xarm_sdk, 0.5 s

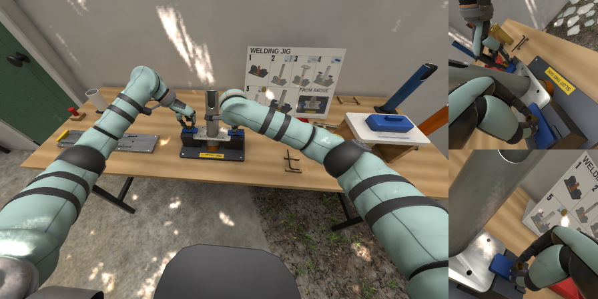R 569 1 924, -1 0 -100, 97 -23 -1, 4, tips 12 28 105, 13 52 106, 6 38 53. L 571 184 928, 1 0 -100, -3 100 0, 2, tips 13 -28 104, 14 -49 105, 5 -37 56. Base. Head 5 45. Camera 145 7 1352, 60 6 -79, 8 -100 -1
right.set_servo_cartesian([569.5, 0.9, 923.6, -179.6, -0.2, 77.0])
right.set_gripper_position(43)
right.move_thumb(11.7, 28.0, 104.8)
right.move_index(12.9, 51.7, 105.8)
right.move_middle(5.6, 37.8, 53.1)
left.set_servo_cartesian([571.1, 183.7, 927.8, 179.9, 0.6, -178.2])
left.set_gripper_position(26)
left.move_thumb(13.4, -27.7, 103.7)
left.move_index(13.7, -48.8, 105.4)
left.move_middle(5.4, -36.8, 55.6)
base.move(0.0, 0.0, 0.0)
head.move(4.6, 44.7)

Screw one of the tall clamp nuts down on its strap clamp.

right.set_servo_cartesian([569.2, 1.6, 924.6, -180.1, 0.2, 68.2])
right.set_gripper_position(171)
right.move_thumb(12.6, 19.6, 104.4)
right.move_index(12.9, 59.2, 105.3)
right.move_middle(5.6, 36.2, 60.8)
left.set_servo_cartesian([570.9, 184.6, 928.3, 179.8, 0.4, -187.6])
left.set_gripper_position(67)
left.move_thumb(13.4, -24.6, 104.1)
left.move_index(13.0, -51.9, 105.0)
left.move_middle(5.4, -36.7, 57.1)
base.move(0.0, 0.1, 0.0)
head.move(4.5, 44.8)
